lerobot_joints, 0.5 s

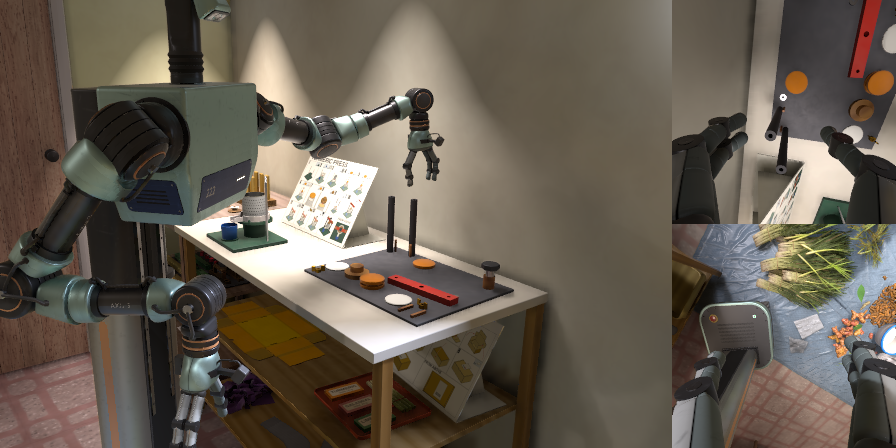R joints -45 6 140 1 -95 94, 185 -261 825, 0 -6 -100, 1 -100 6, 126, tips 0 -75 146, 12 74 147, -12 74 147. L joints 36 68 62 55 -107 28, 433 707 1094, 7 3 -100, -55 -83 -6, 81, tips 0 50 146, 12 -49 147, -12 -48 147. Torso joints 759. Base. Camera 609 -1024 1426, -24 93 -27, 97 25 1
{"right_j1.pos": -44.6, "right_j2.pos": 5.8, "right_j3.pos": 139.9, "right_j4.pos": 0.7, "right_j5.pos": -95.2, "right_j6.pos": 93.6, "right_grip.pos": 100, "right_thumb_x.pos": 0.0, "right_thumb_y.pos": -74.9, "right_thumb_z.pos": 145.6, "right_index_x.pos": 11.5, "right_index_y.pos": 73.7, "right_index_z.pos": 146.7, "right_middle_x.pos": -11.5, "right_middle_y.pos": 73.7, "right_middle_z.pos": 146.7, "left_j1.pos": 35.6, "left_j2.pos": 68.3, "left_j3.pos": 61.5, "left_j4.pos": 54.8, "left_j5.pos": -107.2, "left_j6.pos": 28.0, "left_grip.pos": 64, "left_thumb_x.pos": 0.0, "left_thumb_y.pos": 49.6, "left_thumb_z.pos": 145.6, "left_index_x.pos": 11.5, "left_index_y.pos": -48.6, "left_index_z.pos": 146.7, "left_middle_x.pos": -11.5, "left_middle_y.pos": -48.4, "left_middle_z.pos": 146.5, "t1.pos": 759.1, "forward.pos": 0.0, "left.pos": 0.0, "turn_left.pos": 0.0}

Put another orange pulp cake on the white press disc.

{"right_j1.pos": -44.6, "right_j2.pos": 5.8, "right_j3.pos": 139.9, "right_j4.pos": 0.7, "right_j5.pos": -95.1, "right_j6.pos": 93.6, "right_grip.pos": 100, "right_thumb_x.pos": 0.0, "right_thumb_y.pos": -74.9, "right_thumb_z.pos": 145.6, "right_index_x.pos": 11.5, "right_index_y.pos": 73.6, "right_index_z.pos": 146.8, "right_middle_x.pos": -11.5, "right_middle_y.pos": 73.6, "right_middle_z.pos": 146.8, "left_j1.pos": 28.1, "left_j2.pos": 61.4, "left_j3.pos": 59.3, "left_j4.pos": 52.2, "left_j5.pos": -98.7, "left_j6.pos": 26.4, "left_grip.pos": 65, "left_thumb_x.pos": 0.0, "left_thumb_y.pos": 50.0, "left_thumb_z.pos": 145.6, "left_index_x.pos": 11.5, "left_index_y.pos": -49.0, "left_index_z.pos": 146.7, "left_middle_x.pos": -11.5, "left_middle_y.pos": -48.8, "left_middle_z.pos": 146.5, "t1.pos": 759.1, "forward.pos": 0.0, "left.pos": 0.0, "turn_left.pos": 0.0}
